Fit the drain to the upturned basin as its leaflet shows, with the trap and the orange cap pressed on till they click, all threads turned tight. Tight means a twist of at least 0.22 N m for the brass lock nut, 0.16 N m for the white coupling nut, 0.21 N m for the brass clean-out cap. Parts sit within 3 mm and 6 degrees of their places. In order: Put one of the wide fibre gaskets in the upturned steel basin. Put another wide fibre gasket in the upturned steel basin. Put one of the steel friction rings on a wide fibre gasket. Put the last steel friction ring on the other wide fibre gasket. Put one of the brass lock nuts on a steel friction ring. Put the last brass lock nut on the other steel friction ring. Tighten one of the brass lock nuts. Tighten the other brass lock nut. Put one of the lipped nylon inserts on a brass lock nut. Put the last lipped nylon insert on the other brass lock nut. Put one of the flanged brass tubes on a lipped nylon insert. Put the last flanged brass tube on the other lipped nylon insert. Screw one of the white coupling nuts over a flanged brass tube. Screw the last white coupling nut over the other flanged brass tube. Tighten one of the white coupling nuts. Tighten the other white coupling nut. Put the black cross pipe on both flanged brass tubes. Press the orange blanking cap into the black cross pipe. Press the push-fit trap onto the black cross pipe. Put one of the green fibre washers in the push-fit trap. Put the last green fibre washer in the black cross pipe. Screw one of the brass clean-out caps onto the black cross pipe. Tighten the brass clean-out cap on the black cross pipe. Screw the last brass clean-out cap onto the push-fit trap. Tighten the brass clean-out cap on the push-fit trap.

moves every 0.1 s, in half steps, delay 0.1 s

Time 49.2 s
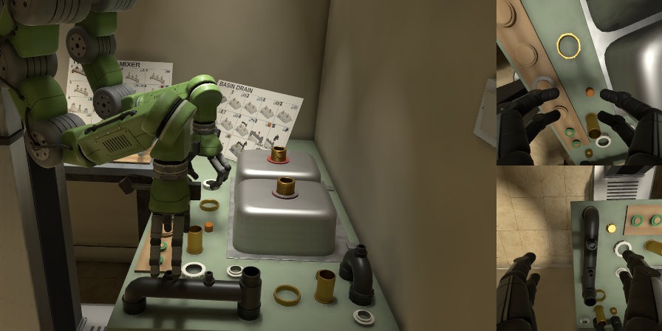C522 R471611425500600500497500600126t518426647i518574647m482574647r482426647e407574461 L473626525501600500593499462056t518536636i518464636m482464636r482536636e405579559

L410570514
L438558511
L467540507
L489520503
hold
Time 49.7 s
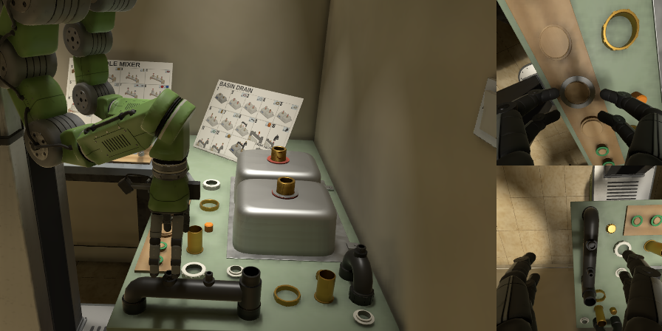C522 R471611426500600500497500600126t518426647i518574647m482574647r482426647e407574461 L452642529500600500593500463056t518536636i518464636m482464636r482536636e388580571

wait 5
L500500500
hold
L500500500
hold
L500500500
hold
L498508499
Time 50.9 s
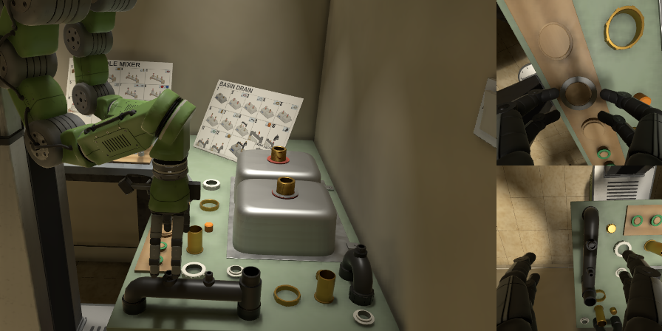C522 R471611425500600500497500600126t518426647i518574647m482574647r482426647e407574461 L452643529500600500593500463056t518536636i518464636m482464636r482536636e388580571

L498520499
L498532499
L500538500
L499530502
L499518502
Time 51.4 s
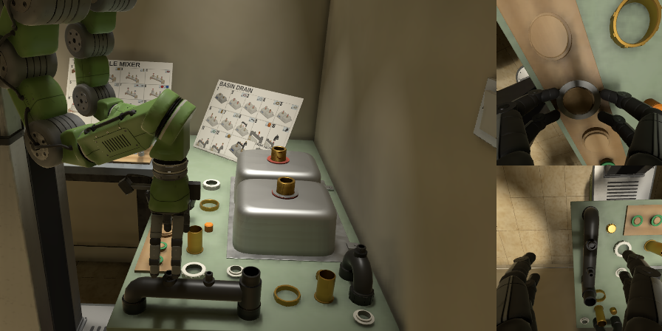C522 R471611425500600500497500600126t518426647i518574647m482574647r482426647e407574461 L452651528500600500593500463056t518536636i518464636m482464636r482536636e388581571

L498508499
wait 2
Lt500498499i500503500m500503500r500497500
Lt500494498i500508498m500508498r500492498
Lt500491497i500514497m500513497r500487497
Lt500491497i500515496m500515496r500486496
